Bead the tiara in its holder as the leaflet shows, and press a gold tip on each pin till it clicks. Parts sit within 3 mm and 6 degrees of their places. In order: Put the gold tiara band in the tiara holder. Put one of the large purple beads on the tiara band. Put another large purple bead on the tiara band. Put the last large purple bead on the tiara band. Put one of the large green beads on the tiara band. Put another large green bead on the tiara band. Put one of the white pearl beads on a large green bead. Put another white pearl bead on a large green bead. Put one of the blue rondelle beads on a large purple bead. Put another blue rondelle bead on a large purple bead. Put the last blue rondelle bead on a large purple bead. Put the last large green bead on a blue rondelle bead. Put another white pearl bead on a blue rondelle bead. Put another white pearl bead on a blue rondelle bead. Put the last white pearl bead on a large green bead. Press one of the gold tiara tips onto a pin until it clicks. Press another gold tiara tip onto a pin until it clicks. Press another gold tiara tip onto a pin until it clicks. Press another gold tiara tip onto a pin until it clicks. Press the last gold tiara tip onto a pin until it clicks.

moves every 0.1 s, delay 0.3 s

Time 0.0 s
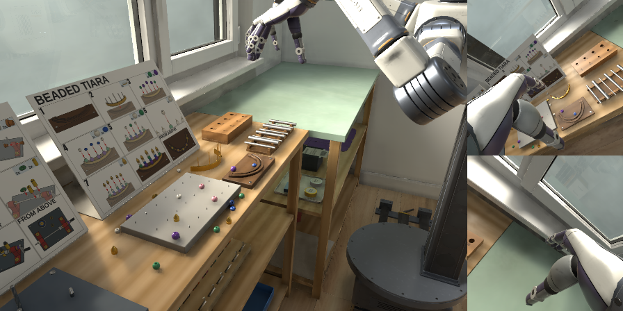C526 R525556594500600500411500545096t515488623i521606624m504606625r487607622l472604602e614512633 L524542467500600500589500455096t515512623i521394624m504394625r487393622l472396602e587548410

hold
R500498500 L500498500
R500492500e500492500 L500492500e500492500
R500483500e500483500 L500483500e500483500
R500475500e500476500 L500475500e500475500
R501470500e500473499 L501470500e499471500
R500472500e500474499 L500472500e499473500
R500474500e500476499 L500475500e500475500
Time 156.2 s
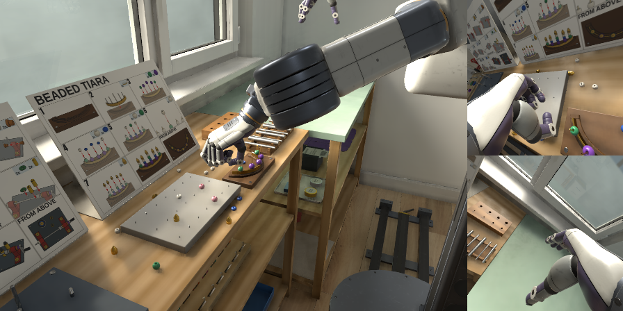C526 R568531564500600500411500545096t515488623i521606624m504606625r487607622l472604602e661503593 L490605447496600500599504514011t517473606i518437607m507457574r490460566l479461559e519533370

L493502510500520499500t500498501i500499500m500500501r500500501l500500501
L492501510500519500500
L492501510500520500500
L492501511500520500500
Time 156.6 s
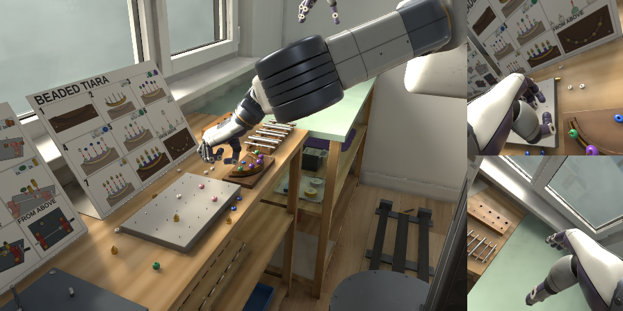C526 R568531564500600500411500545096t515488623i521606624m504606625r487607622l472604602e661503593 L487606451496600500599504487010t517472606i518437608m506456572r490460564l478461558e520531368

L492501511499520499500
L492502511499519499500
L493502510500519499500
L494502508500520499500e497491502
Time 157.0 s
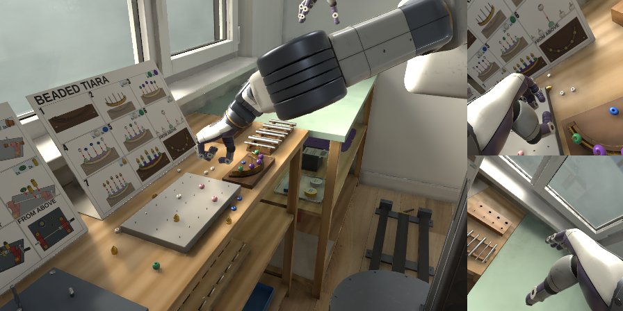C526 R568531564500600500411500545096t515488623i521606624m504606625r487607622l472604602e661503593 L484606454497600500593503464009t517470606i518436608m506457574r490459566l478461559e520530367

L496502506500520499500
L496501506500520500500
L496502505499520500500
L496502505499519500500
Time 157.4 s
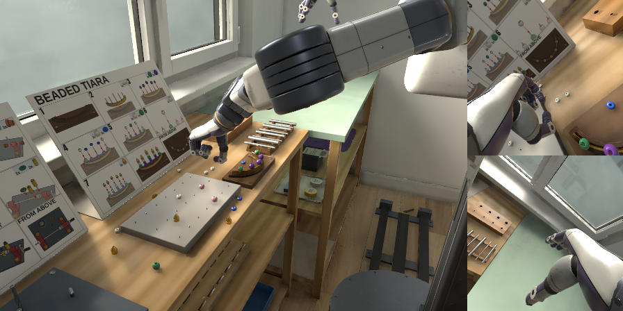C526 R568531564500600500411500545096t515488623i521606624m504606625r487607622l472604602e661503593 L481607458498600499579501438009t517470606i518436608m506457574r490459566l478461559e519526368

L493506508500515500500
L492511511500510500500
L493516510500506499500
L496517506
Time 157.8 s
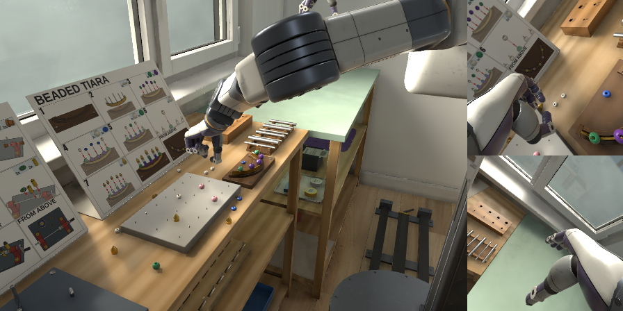C526 R568531564500600500411500545096t515488623i521606624m504606625r487607622l472604602e661503593 L480608460498600499560500420009t517470606i518436608m506457574r490459566l478461559e517524370

L498512503
L499505501
hold
hold
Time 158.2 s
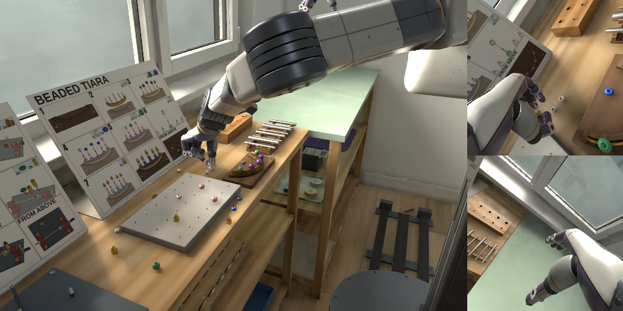C526 R568531564500600500411500545096t515488623i521606624m504606625r487607622l472604602e661503593 L478613464499600499554500416009t517470606i518436608m506457574r490459566l478461559e515525375

L500500500
L500504500
L500510499
L499515499
L499517499e499506505
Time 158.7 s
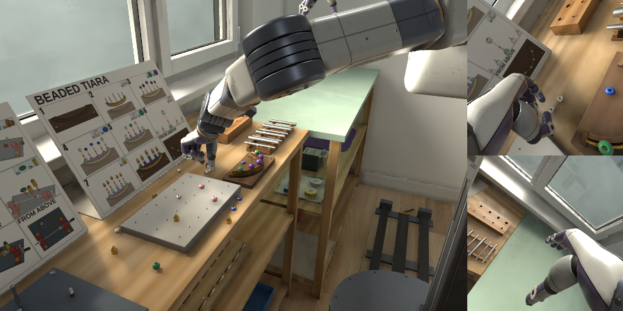C526 R568531564500600500411500545096t515488623i521606624m504606625r487607622l472604602e661503593 L477614464499600499554500416009t517470606i518436608m506457574r490459566l478461559e515526375

L500513500e499505505
Le499502503
L501502500
hold
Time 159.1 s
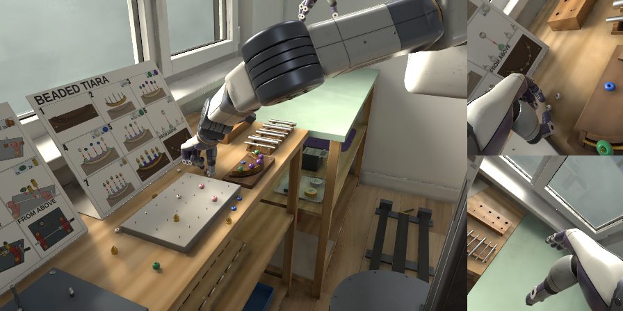C526 R568531564500600500411500545096t515488623i521606624m504606625r487607622l472604602e661503593 L477620464499600499555500416009t517470606i518436608m506457574r490459566l478461559e514528377

Lt500495500i500505500
hold
hold
Li500505500
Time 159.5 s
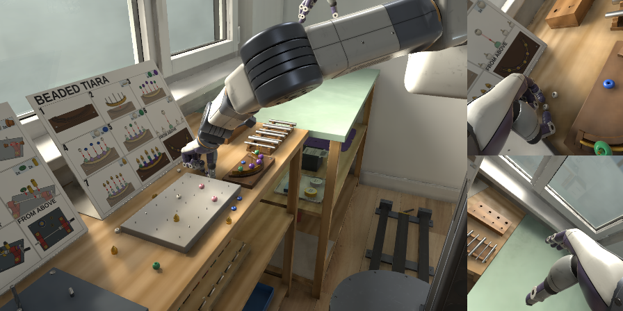C526 R569531564500600500411500545096t515488623i521606624m504606625r487607622l472604602e661503593 L477620464499600499554500416009t517470606i518436608m506457574r490459566l478461559e514529377

Lt500499500
Lt500503500i500505500
Lt500500499i500501499
L500501500t501497498i501502498m500500497r500500498l501500498
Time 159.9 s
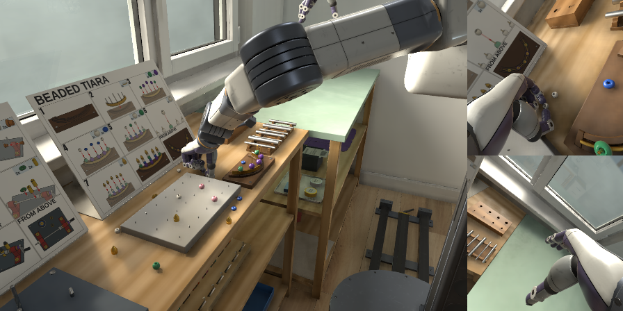C526 R568531564500600500411500545096t515488623i521606624m504606625r487607622l472604602e661503593 L477620464499600499554500416002t517466606i518441608m506457574r490459566l478461559e514529377

Lt501493497i501503497r500500497
Lt501496498i501502499m500500497l501499497
Lt500497499i500502500m500500497r500500497
Lt500499500m500500497r500500497l500500498
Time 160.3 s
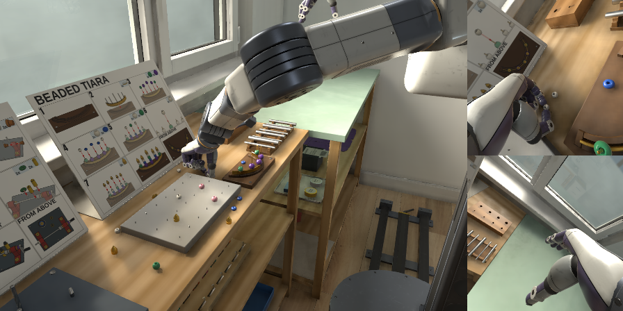C526 R568531564500600500411500545096t515488623i521606624m504606625r487607622l472604602e661503593 L477620464499600499555500416001t517466606i519443607m506457574r490459566l479461559e514529377

Lm500500497l500500498
Lm500500497r500499498
Lt500497499i500503499m500499498
L500499500
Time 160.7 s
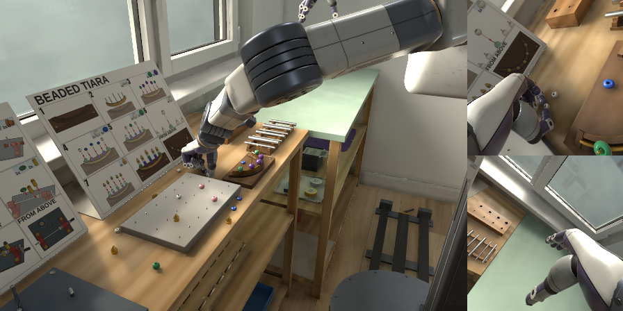C526 R569531564500600500411500545096t515488623i521606624m504606625r487607622l472604602e661503593 L477620464499600499554500416000t517465606i519444607m506457569r490459561l479460556e514529377

L500494500
L501487500
L505480498500499501500
L511477495500498501500
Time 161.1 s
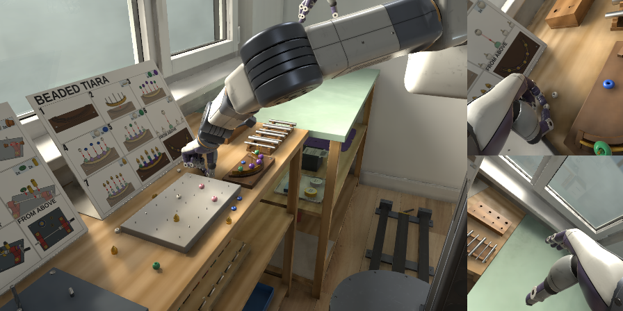C526 R568531564500600500411500545096t515488623i521606624m504606625r487607622l472604602e661503593 L477620464499600499554500416000t517465606i519444608m506456567r491459560l479460554e514528377

L520477491500494500500
L527477489500490499500
L535476486500487499500t501497499r499500499l500499499
L539474484500486500500i501504499e516495473
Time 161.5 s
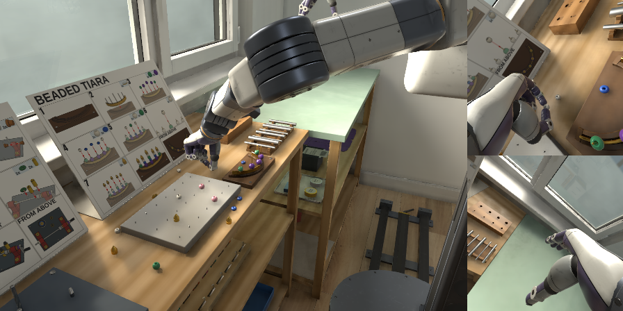C526 R568531564500600500411500545096t515488623i521606624m504606625r487607622l472604602e661503593 L481612462498600499557500418000t517465606i519444608m506456567r491459560l479460554e517526371

L536479485500488500500t501497499i501503499m500500499r499499498l500499498e513494479
L529487488500490500500t500498501i500503501m500501508r500501507l500502506
L518500493499494500500t500498501
L510509496t500497501
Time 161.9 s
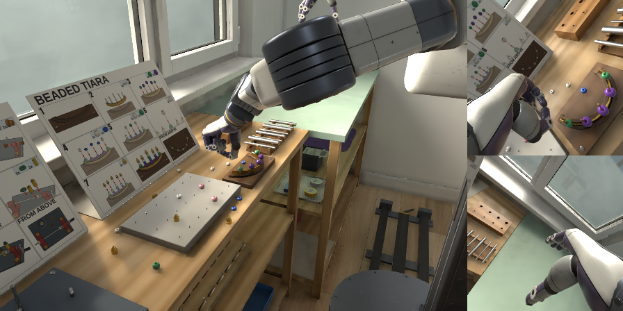C526 R568531564500600500411500545096t515488623i521606624m504606625r487607622l472604602e661502593 L495602456498600499571501429000t518462605i519447607m506456566r490458559l478459553e522524362

L504509499t500496501r500500502
L502504499500500499500t499500500
Lt500498498i501504498m500500498r500500498l501499499
Lt500498498i501504498m500500497r500500497l501499498
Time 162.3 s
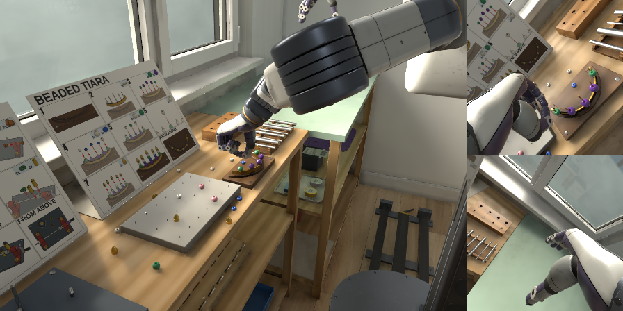C526 R568531564500600500411500545096t515488623i521606624m504606625r487607622l472604602e661503593 L500603454498600498574500433000t518460606i519448608m506457574r490460566l478461560e524525360

Lm500500497r500500497l501500497
L498497502m500500497r500500497l500500497
L495493505
L489494509501503499500t500499499i500501499
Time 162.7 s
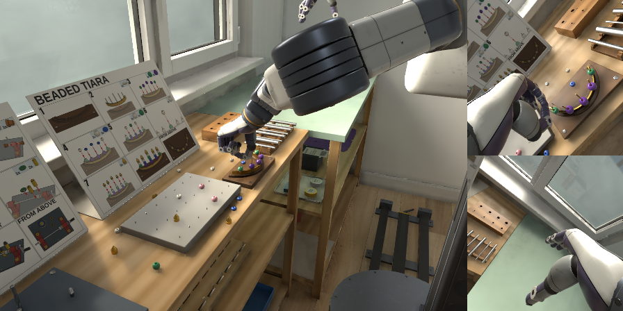C526 R568531564500600500411500545096t515488623i521606624m504606625r487607622l472604602e661503593 L500604454499600499574500433000t517460606i520449608m507457572r490460564l479461558e524526360

L483500513502507497500t500504500i499494500m500500502r500500502l500500501
L474509520504512496500t500509501i498488500l501501502
L465516528505515495500t500510502i498488500m500501503l501501503
L464520529505515495500i499492500m500500502r500500502l500500502
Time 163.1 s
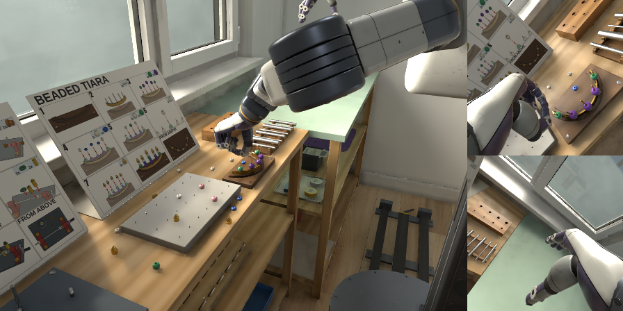C526 R569531564500600500411500545096t515488623i521606624m504606625r487607622l472604602e661503593 L497602457501600500572499430000t517461606i519448608m507457570r490460562l478461556e522525362

L469519525504512496500t500503500m500500502r500500502e482498533
L480519516503508498500t500501499l500500501e487498526
L489517508502504499500m500499501e493504517
L496514503e498506507
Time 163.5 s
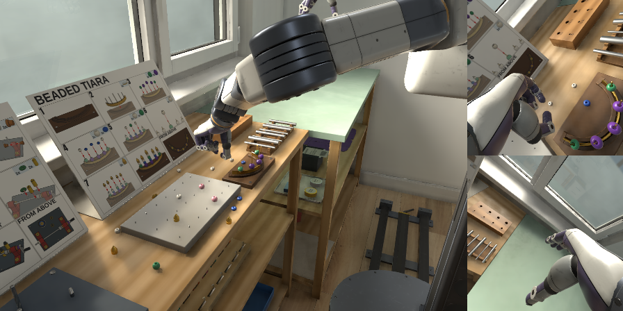C526 R568531564500600500411500545096t515488623i521606624m504606625r487607622l472604602e661503593 L485609467508600504557499418009t517470608i518436608m507457573r490460565l478461559e516525373

hold
hold
L500500500
hold
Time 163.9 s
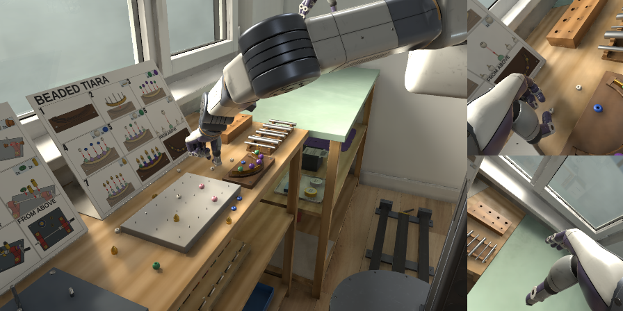C526 R568531564500600500411500545096t515488623i521606624m504606625r487607622l472604602e661502593 L482614470509599506554500416010t517471607i518436608m507456574r490460566l479461559e514526378

L500501500
L500504500
L500509500
L500512500
L499513500
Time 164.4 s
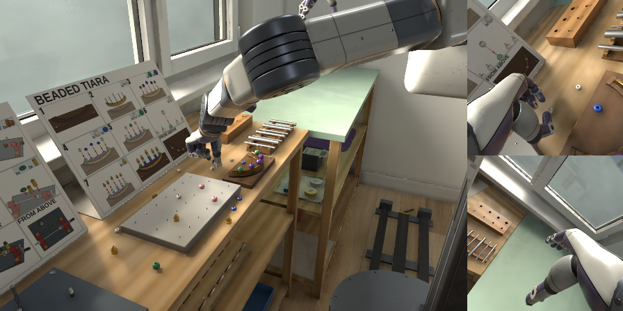C526 R568531564500600500411500545096t515488623i521606624m504606625r487607622l472604602e661503593 L482615470509599506554500416010t517471607i518436608m507456574r490460566l479461559e514526378

L500512500
L500510500
hold
L500502500
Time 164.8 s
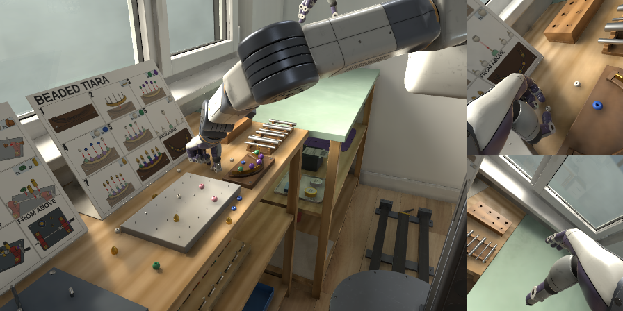C526 R568531564500600500411500545096t515488623i521606624m504606625r487607622l472604602e661503593 L482619470509599506554500416010t517471607i518436608m507456574r490460566l479461559e514528379

hold
hold
Lt500495500i500505500
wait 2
Li501505500
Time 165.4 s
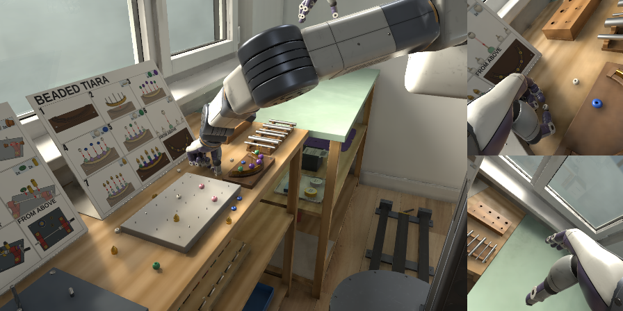C526 R568531564500600500411500545096t515488623i521606624m504606625r487607622l472604602e661503593 L482621470509599506554500416009t517471606i518436608m507456574r490460566l479461559e514530380

Lt500499500i500505500
Lt500498500
Lt500501499i500501499
Lt501498498i501502498m500500497r500500498l500499498
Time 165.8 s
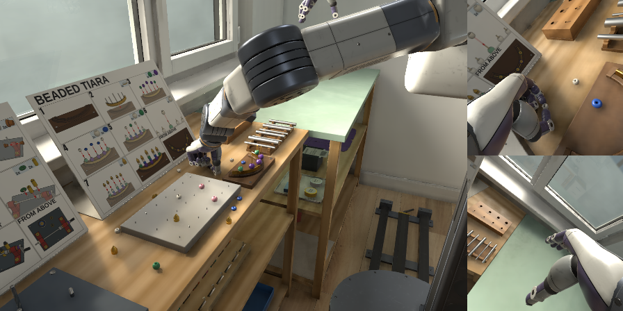C526 R569531564500600500411500545096t515488623i521606624m504606625r487607622l472604602e661503593 L482621470509599506554500416002t517466606i518441608m507456574r490460566l479461559e514530380

Lt501496497i501504497r500500497l501500497
Lm500500497l501499497
Lt501495498i501505498m500500497r500500497l501499497
Lt500496499m500500497r500500497
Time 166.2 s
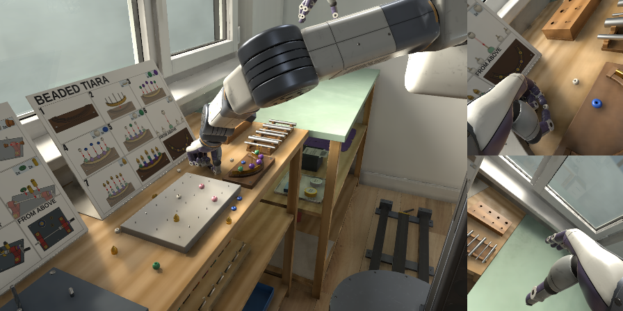C526 R568531564500600500411500545096t515488623i521606624m504606625r487607622l472604602e661503593 L482621470509599506555500416002t517467606i519443607m507456574r490460565l479461559e514530380

Lt500498500i500502500m500500497l500500498
Lt500499500m500500497r500499497l500500498
Lr500499498l500499498
Ll500499499
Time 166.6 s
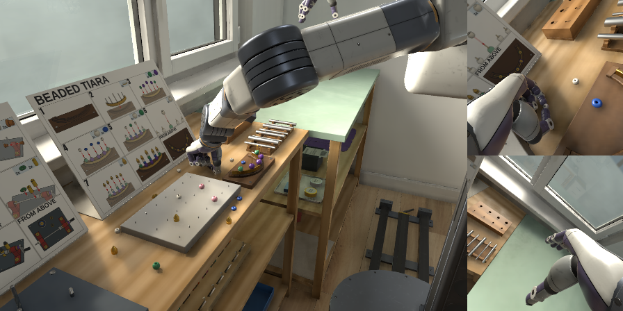C526 R568531564500600500411500545096t515488623i521606624m504606625r487607622l472604602e661503593 L482621470509599506555500416000t518465605i519444607m507456569r490460561l479460555e514530380

L499499500r500499500
L499497500
L500497500
Lt501497499i501503499l500500501
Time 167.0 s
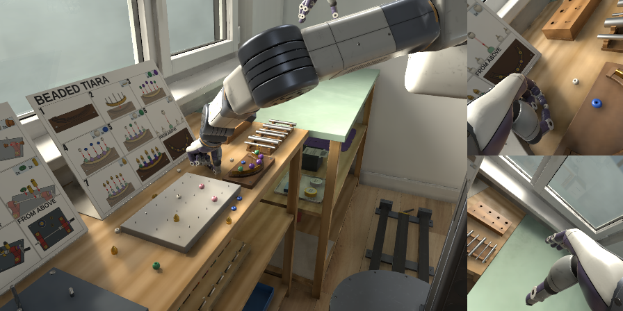C526 R568531564500600500411500545096t515488623i521606624m504606625r487607622l472604602e661503593 L482621470509599506554500416001t517465606i519444608m507456566r490459559l479459553e514530380

L500499500
hold
hold
L500500500
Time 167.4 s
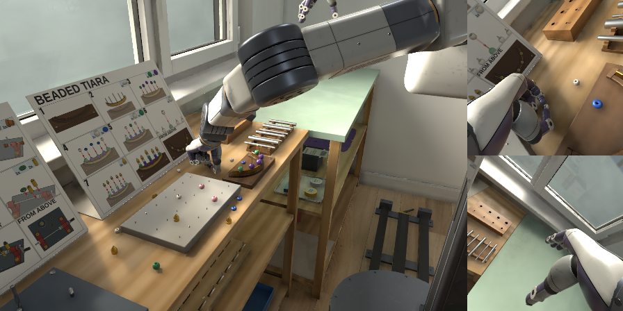C526 R568531564500600500411500545096t515488623i521606624m504606625r487607622l472604602e661503593 L482620470509599506554500416001t517465606i519444608m507456566r490458559l479459553e514529380

hold
L500499500
hold
L500499500
hold
L500499500
